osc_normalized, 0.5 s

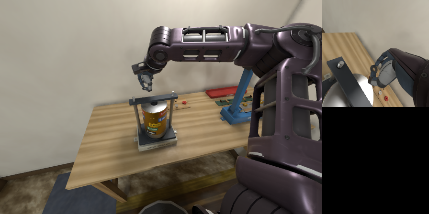R 509 -101 259, 1 0 -100, 97 26 1, 10, tips 14 23 91, 15 54 92, 5 38 53, -9 35 47, -18 35 43. Base. Head -20 42. Camera 129 -31 501, 70 -25 -67, -34 -94 0

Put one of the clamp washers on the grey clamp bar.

[-0.294, 0.303, 0.111, 0.000, -0.003, 0.186, 1.00, 0.000, 0.000, 0.000, 0.000, 0.000, 0.000, 0.000, 0.000, 0.000, 0.000, 0.000, 0.000, 0.000, 0.000, 0.000, 0.000, 0.000, 0.000, 0.000, 0.000]
